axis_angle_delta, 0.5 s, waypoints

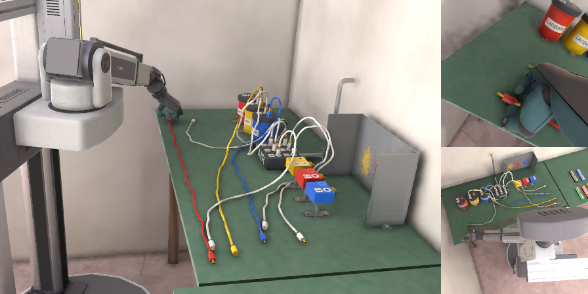R 164 670 808, -21 21 -95, 94 32 -13, 8, tips 18 29 104, 18 67 105, 7 36 87, -8 32 78, -18 32 70. Base. Camera 611 -1306 1518, -10 92 -38, 99 13 5

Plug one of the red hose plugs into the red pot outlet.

position: 0.0 0.2 -1.3; rotation: 0.92 -0.37 -0.14 0.1; gripper: 0.6; thumb: 0.0 0.2 0.0; index: -0.1 -0.1 0.1; middle: 0.0 0.0 0.0; ring: 0.0 0.0 0.0; little: 0.0 0.0 0.0
base: 0.0 0.0 0.0
